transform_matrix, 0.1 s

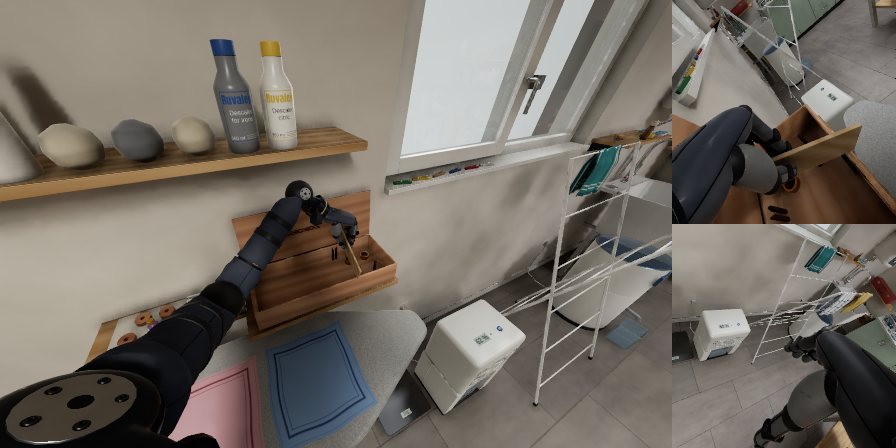R 335 -511 1442, 0 0 -100, 100 0 0, 96, tips 15 -12 123, 21 106 124, 4 106 125, -13 107 122, -28 104 102. L 635 243 1134, 4 -15 -99, -67 73 -13, 2, tips 14 -36 124, 21 -52 126, 4 -52 124, -13 -51 122, -27 -57 109. Base. Head 26 34. Camera 130 38 1581, 74 36 -56, 44 -90 0
right matrix: 0.000 1.000 0.000 0.335 1.000 0.000 0.000 -0.511 0.000 0.000 -1.000 1.442; gripper: 0.096; thumb: 0.015 -0.012 0.123; index: 0.021 0.106 0.124; middle: 0.004 0.106 0.125; ring: -0.013 0.107 0.122; little: -0.028 0.104 0.102
left matrix: -0.738 -0.673 0.041 0.635 -0.671 0.727 -0.145 0.243 0.068 -0.135 -0.989 1.134; gripper: 0.002; thumb: 0.014 -0.036 0.124; index: 0.021 -0.052 0.126; middle: 0.004 -0.052 0.124; ring: -0.013 -0.051 0.122; little: -0.027 -0.057 0.109
base: 0.000 0.000 0.000
head: 0.451 0.599

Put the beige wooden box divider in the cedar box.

right matrix: 0.000 1.000 -0.001 0.335 1.000 0.000 0.000 -0.511 0.000 -0.001 -1.000 1.442
left matrix: -0.738 -0.673 0.041 0.634 -0.671 0.727 -0.145 0.243 0.068 -0.135 -0.989 1.130; gripper: 0.000; thumb: 0.015 -0.049 0.120; index: 0.020 -0.043 0.123; middle: 0.004 -0.050 0.123; ring: -0.012 -0.049 0.121
head: 0.449 0.600
